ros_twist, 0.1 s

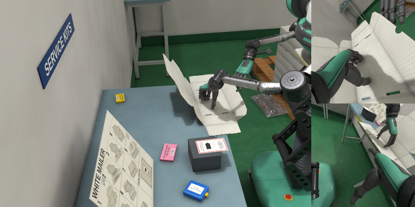R 290 -122 851, -10 16 -98, 65 75 5, 96, tips 17 -31 114, 26 143 97, 4 153 102, -16 146 96, -39 122 87. L 510 38 867, 8 1 -100, -21 98 -1, 65, tips 15 -8 124, 20 -90 126, 4 -86 125, -13 -87 121, -26 -84 111. Base. Camera 710 1475 1830, 4 -83 -55, -100 0 -7

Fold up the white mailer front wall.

right_twist: {linear: {x: 0.076, y: 0.047, z: 0.104}, angular: {x: -0.43, y: 0.03, z: -0.35}}
right_gripper: {position: 0.096}
right_thumb: {thumb_x: 0.000, thumb_y: 0.000, thumb_z: 0.000}
right_index: {index_x: 0.000, index_y: 0.000, index_z: 0.000}
right_middle: {middle_x: 0.000, middle_y: 0.000, middle_z: 0.000}
right_ring: {ring_x: -0.009, ring_y: -0.013, ring_z: 0.014}
right_little: {little_x: 0.003, little_y: 0.014, little_z: -0.014}
left_twist: {linear: {x: 0.000, y: 0.000, z: 0.000}, angular: {x: 0.00, y: 0.00, z: 0.00}}
left_gripper: {position: 0.068}
left_thumb: {thumb_x: 0.010, thumb_y: 0.009, thumb_z: -0.008}
left_index: {index_x: 0.000, index_y: 0.000, index_z: 0.000}
left_middle: {middle_x: 0.000, middle_y: 0.000, middle_z: 0.000}
left_ring: {ring_x: 0.000, ring_y: 0.000, ring_z: 0.000}
left_little: {little_x: -0.001, little_y: -0.015, little_z: 0.001}
cmd_vel: {linear: {x: 0.000, y: 0.000}, angular: {z: 0.00}}
